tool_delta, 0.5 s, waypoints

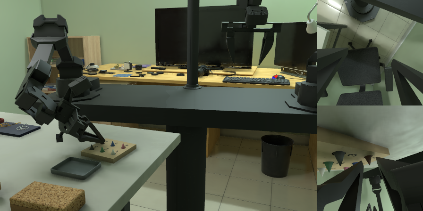R -157 271 715, 71 62 34, -44 1 90, 21. L 243 85 807, -2 100 6, 99 3 -17, 66. Camera 300, 0 25 97, 100 2 0

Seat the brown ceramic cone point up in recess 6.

R495502498498499502500 L500500500
